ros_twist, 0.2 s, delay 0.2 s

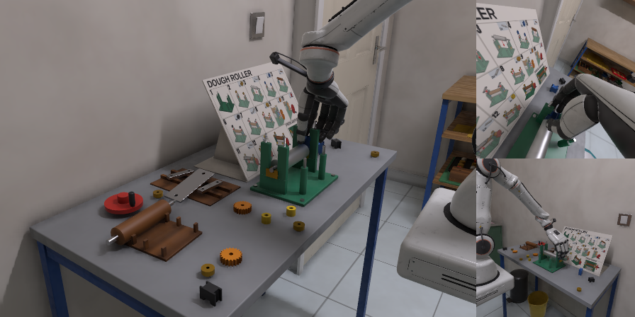R 541 -136 115, 21 4 -98, 4 -100 -3, 27, tips 21 42 177, 30 90 178, 5 91 178, -18 90 173, -39 92 155. Base. Camera 51 881 496, 54 -76 -38, -81 -58 1

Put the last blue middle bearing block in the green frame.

twist: {linear: {x: -0.002, y: -0.002, z: 0.108}, angular: {x: 0.00, y: 0.00, z: 0.00}}
gripper: {position: 0.027}
thumb: {thumb_x: 0.000, thumb_y: 0.000, thumb_z: 0.000}
index: {index_x: 0.000, index_y: 0.000, index_z: 0.000}
middle: {middle_x: 0.000, middle_y: 0.000, middle_z: 0.000}
ring: {ring_x: 0.000, ring_y: 0.000, ring_z: 0.000}
little: {little_x: 0.000, little_y: 0.000, little_z: 0.000}
cmd_vel: {linear: {x: 0.000, y: 0.000}, angular: {z: 0.00}}
